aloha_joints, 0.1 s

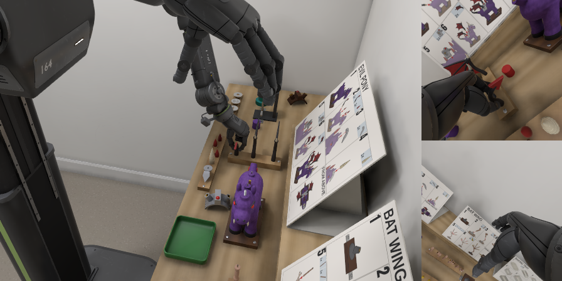R joints -14 134 31 114 105 -54 50, 490 -241 603, 0 0 -100, 100 0 0, 81, tips 13 -10 103, 18 89 104, 3 90 105, -11 90 102, -24 88 86. L joints 55 56 -117 89 -7 -31 109, 434 327 51, -2 2 -100, -100 2 2, 0, tips 13 -30 104, 13 -50 105, 6 -37 53, -8 -35 48, -18 -34 43. Torso joints 882. Base. Camera 555 -587 796, -17 77 -62, 97 23 2
[0.961, 0.985, -2.036, 1.551, -0.124, -0.541, 1.903, 0.01, 0.013, -0.030, 0.104, 0.013, -0.050, 0.105, 0.006, -0.037, 0.053, -0.008, -0.035, 0.048, -0.018, -0.034, 0.043, -0.251, 2.342, 0.538, 1.993, 1.840, -0.950, 0.865, 1.00, 0.013, -0.010, 0.103, 0.018, 0.089, 0.104, 0.003, 0.090, 0.105, -0.011, 0.090, 0.102, -0.024, 0.088, 0.086, 0.882, 0.000, 0.000, 0.000]

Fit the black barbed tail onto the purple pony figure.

[1.017, 1.035, -2.043, 1.620, -0.069, -0.515, 1.865, 0.00, 0.014, -0.041, 0.101, 0.015, -0.039, 0.101, 0.006, -0.038, 0.052, -0.009, -0.036, 0.047, -0.018, -0.035, 0.042, -0.250, 2.342, 0.537, 1.993, 1.840, -0.951, 0.865, 1.00, 0.013, -0.010, 0.103, 0.018, 0.089, 0.104, 0.003, 0.090, 0.105, -0.011, 0.090, 0.102, -0.024, 0.088, 0.086, 0.882, 0.000, 0.000, 0.000]
